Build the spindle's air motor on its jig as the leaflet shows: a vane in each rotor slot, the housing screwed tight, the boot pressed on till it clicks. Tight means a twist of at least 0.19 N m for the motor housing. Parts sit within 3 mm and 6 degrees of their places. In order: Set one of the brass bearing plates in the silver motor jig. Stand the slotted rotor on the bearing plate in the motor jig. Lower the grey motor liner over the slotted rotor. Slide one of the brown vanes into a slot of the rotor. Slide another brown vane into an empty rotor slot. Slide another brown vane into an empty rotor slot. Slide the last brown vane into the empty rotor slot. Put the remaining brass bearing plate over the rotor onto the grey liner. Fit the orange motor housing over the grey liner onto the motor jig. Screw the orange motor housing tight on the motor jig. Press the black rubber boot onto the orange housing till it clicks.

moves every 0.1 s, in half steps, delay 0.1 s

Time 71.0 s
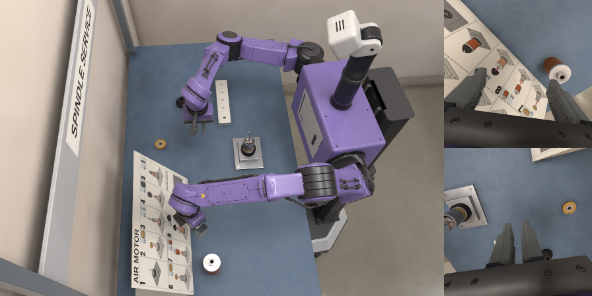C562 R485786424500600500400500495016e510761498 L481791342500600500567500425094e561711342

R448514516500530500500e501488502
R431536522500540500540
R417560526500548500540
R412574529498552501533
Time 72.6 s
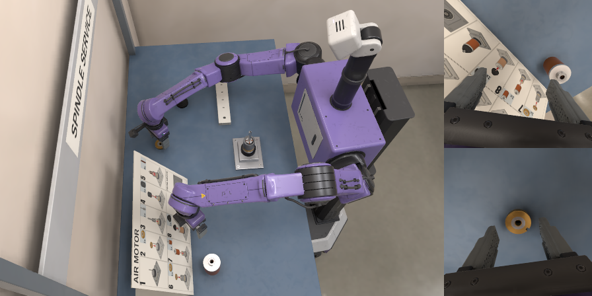C562 R443829436500600500430500571064e510778487 L480791342500600500567500425094e561711342

hold
R499502498
R499512498
R499524498
R499532498
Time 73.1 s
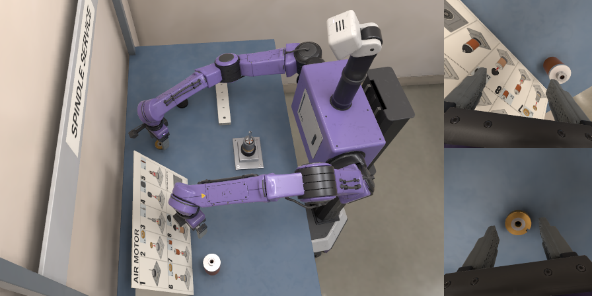C562 R443831436500600500430500571064e510778487 L480791342500600500567500425094e561711342

R499530498498500501500
R499522498
R500514500
hold
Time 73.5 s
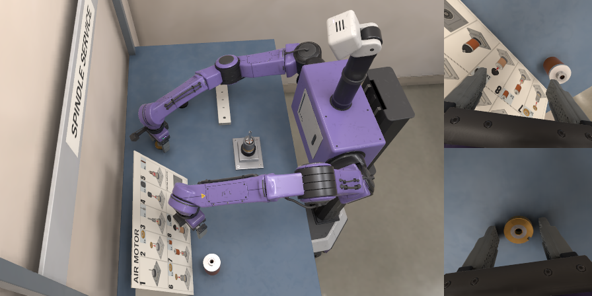C562 R443836436500600500430500571064e511780486 L480791342500600500567500425094e561711342

hold
hold
R500498500500500500460
R500498500500500500460
R500500500500500500460
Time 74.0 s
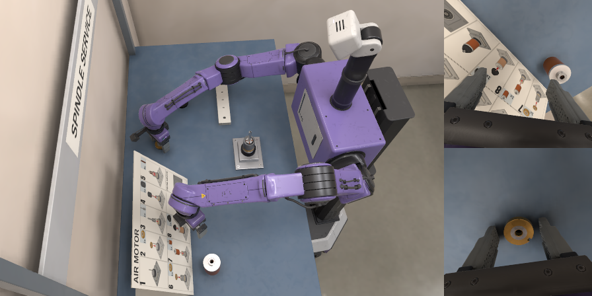C562 R443836436500600500430500571062e511781486 L480791342500600500567500425094e561711342

R500500500500498500490
R500500500501498502490
R500500500501500502490
hold
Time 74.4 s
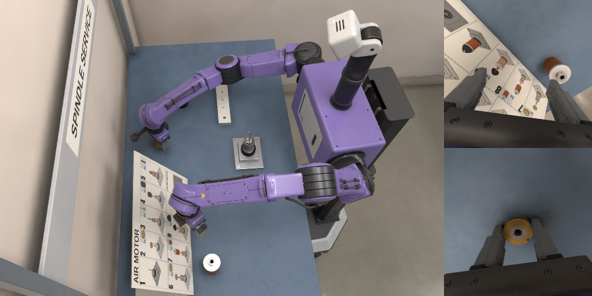C562 R443836436499600500429500571043e511780486 L480791342500600500567500425094e561711342

hold
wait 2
R500488500
R500474500
R500456500
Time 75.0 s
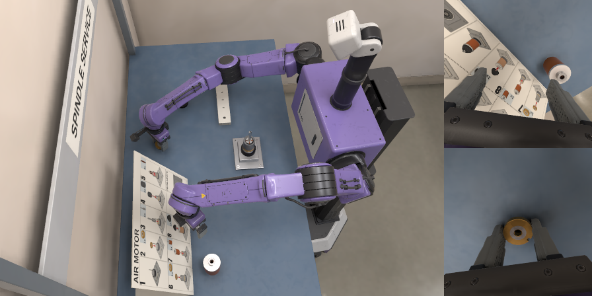C562 R443836436499600500430500571043e511780486 L480791342500600500567500425094e561711342

R501448502e496484502
R501446502
R500454500
R500470500
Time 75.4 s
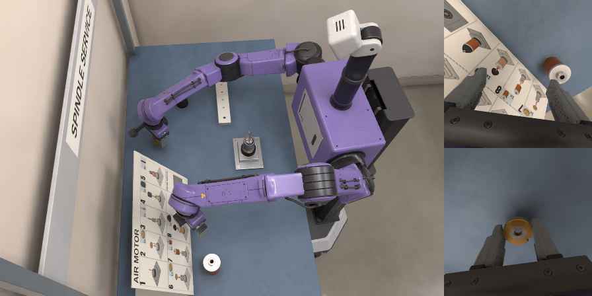C562 R443827436499600500430499571043e510777487 L480791342500600500567500425094e561710342

hold
hold
hold
B499500500
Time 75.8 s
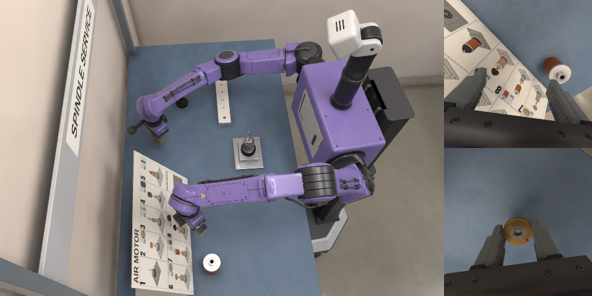C562 R443823436499600500430499571043e510775487 L480791342500600500567500425094e561710342

B490500500
B475500500
B462500500
B457500500
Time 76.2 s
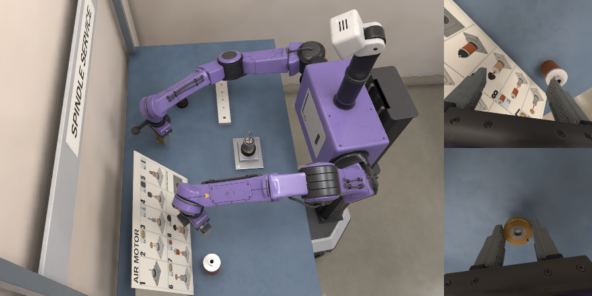C562 R448825437500600500430500571043e514775488 L485792343501600500567500425094e565710343

B462500500
B475500500
hold
hold
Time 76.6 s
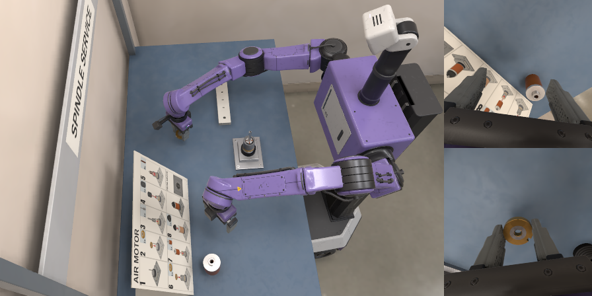C562 R465822440498600500430499571043e530775491 L503790346499600500567501425094e581710346

hold
hold
hold
hold
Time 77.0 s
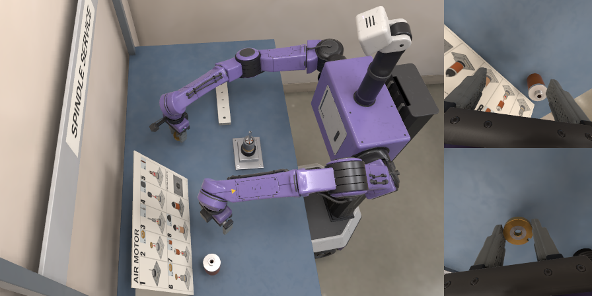C562 R463824439499600500430500571043e530776491 L500791346500600500567500425094e580710346

hold
hold
R508480498
R524456495
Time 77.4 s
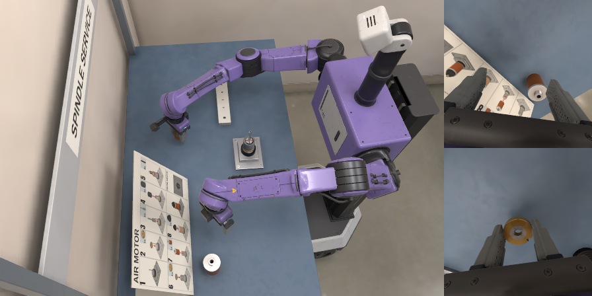C562 R463824439499600500430500571043e530776491 L500791346500600500567500425094e581710346

R547432491500498500500
R566426486500496500500
R583424483499496498500e502472546
R592428480501496497500e505470542
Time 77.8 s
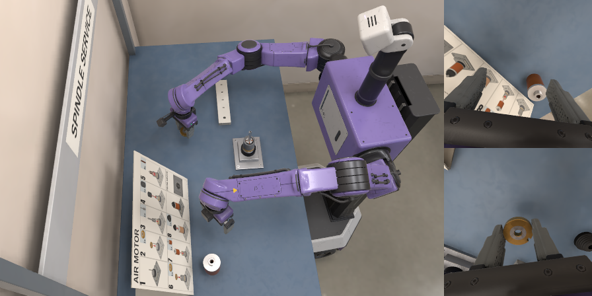C562 R472812438498600500429499570043e530772497 L500791346500600500567500425094e581710346

R599432479501496497500e503464534
R603436480501494497500e503462534
R605442479
R607446478500494496500
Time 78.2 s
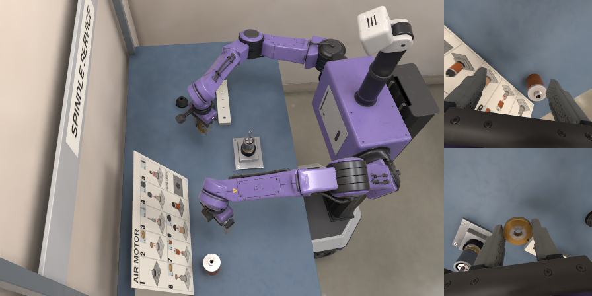C562 R490800434498600500427499568043e531766505 L500791346500600500567500425094e581711346

R611452478
R613456477501494497500e506462513
R615464476501494497500
R613470477501494497500
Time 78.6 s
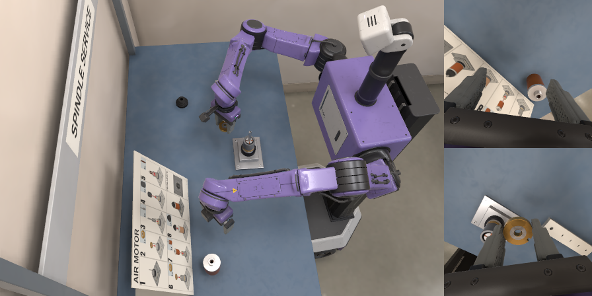C562 R510791430499600500425500566043e532758508 L500791346500600500567500425094e580710345

R601482480501496497500
R584492482501496497500
R555510489
R528524493e496518497
